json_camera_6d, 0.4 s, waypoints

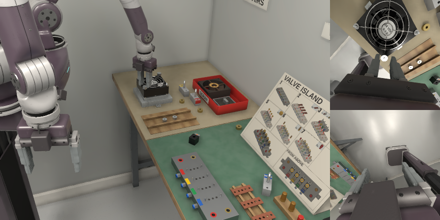R -247 123 716, -2 84 55, -100 2 -7, 94. L -89 -119 1433, -1 83 55, 87 29 -41, 30. Base. Camera 799, 2 -84 -55
{"right": {"position": [-0.247, 0.123, 0.716], "rotation": [0.069, 0.545, -0.836, -0.997, 0.022, -0.067], "gripper": 0.094}, "left": {"position": [-0.089, -0.119, 1.433], "rotation": [0.501, -0.471, 0.726, 0.865, 0.287, -0.411], "gripper": 0.030}, "base": [0.000, 0.000, 0.000]}

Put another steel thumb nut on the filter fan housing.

{"right": {"position": [-0.247, 0.123, 0.716], "rotation": [0.069, 0.546, -0.835, -0.997, 0.023, -0.067], "gripper": 0.094}, "left": {"position": [-0.038, -0.083, 1.361], "rotation": [0.132, -0.544, 0.829, 0.991, 0.089, -0.099], "gripper": 0.030}, "base": [0.000, 0.000, 0.000]}
